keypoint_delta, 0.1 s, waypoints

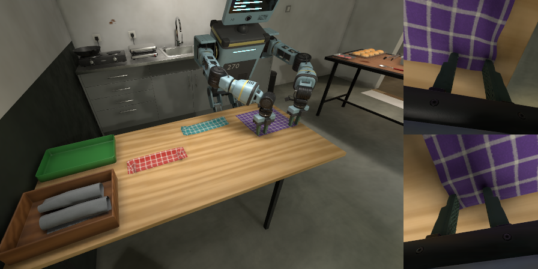R 323 667 920, -1 100 3, 94 0 33, 36. L 540 667 1003, -2 100 4, 94 1 34, 36. Base. Camera 681, -2 59 81, 100 4 0

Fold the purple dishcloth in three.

R503506498510500508485500500 L498504498488500499513500508 B500500500
